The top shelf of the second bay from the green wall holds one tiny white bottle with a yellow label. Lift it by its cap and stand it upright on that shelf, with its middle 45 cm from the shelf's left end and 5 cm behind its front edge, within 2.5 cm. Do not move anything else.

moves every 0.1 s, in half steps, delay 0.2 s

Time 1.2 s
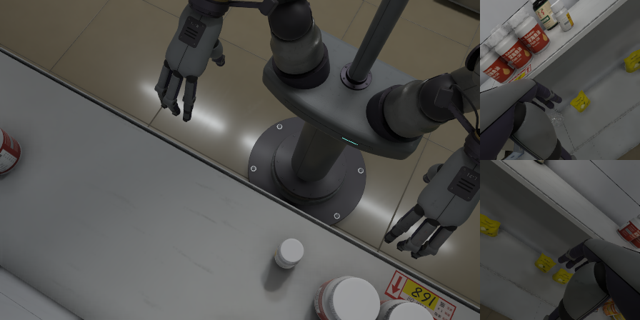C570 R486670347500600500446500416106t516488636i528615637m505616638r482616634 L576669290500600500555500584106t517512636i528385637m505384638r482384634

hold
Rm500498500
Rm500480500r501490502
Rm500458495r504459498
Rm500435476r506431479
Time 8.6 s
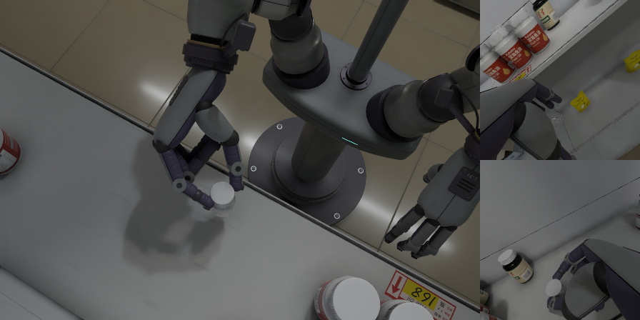C570 R494629288543559431411515457006t516529637i524570638m505531580r489528571 L576669290500600500555500584106t517512636i528385637m505384638r482384634

R494534503
R499524501
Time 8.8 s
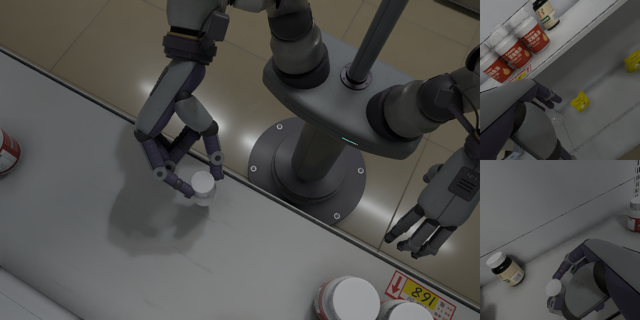C570 R489631291543559431411515457006t516529637i524570638m506532580r489528571 L576669290500600500555500584106t517512636i528385637m505384638r482384634

R500516500
R500512500
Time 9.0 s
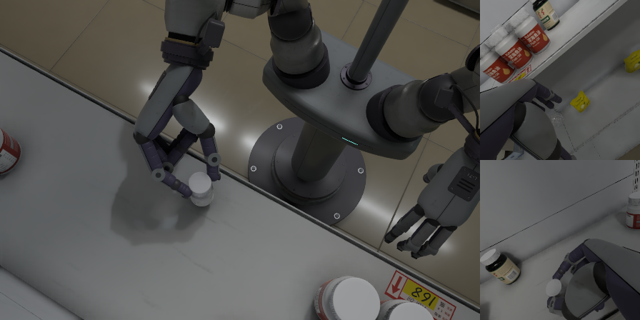C570 R489635292543559431411515457006t516529637i524570638m506532580r489528571 L576669290500600500555500584106t517512636i528385637m506384638r482384634

hold
R500502500
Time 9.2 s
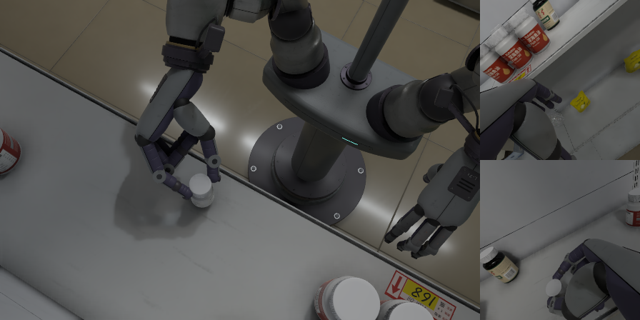C570 R489637292543559431411515457006t516529637i524570638m505532579r489528571 L576669290500600500555500584106t517512636i528385637m506384638r482384634

hold
hold
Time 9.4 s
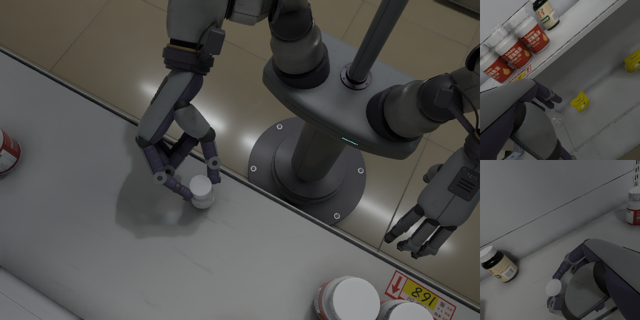C570 R489638292543559431411515457006t516529637i524570638m506532580r489528571 L576669290500600500555500584106t517512636i528385637m506384638r482384634

Rt502508498i499493498m500500499
Rt501502500i500498500m500500499
Rt500499500i500501500m500500501
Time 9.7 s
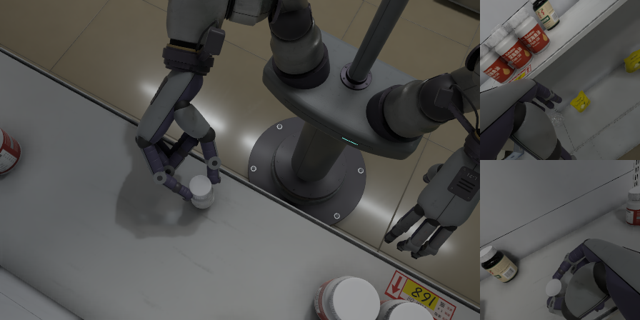C570 R489638292543559431411515457006t516529637i524570638m505532580r489528571 L576669290500600500555500584106t517512636i528385637m505384638r482384634

Rt500498500i500501500m500500501
Rt500498500i500502500
